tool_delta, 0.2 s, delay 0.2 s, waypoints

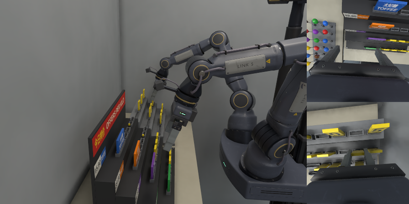R 4 465 1426, -34 94 3, 9 0 100, 35. L 51 346 674, -34 94 3, 9 0 100, 107. Base. Camera 620, 1 33 94, 100 -2 0

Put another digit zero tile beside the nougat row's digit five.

R503488439501500500492 L500500500500500500500 B500500500
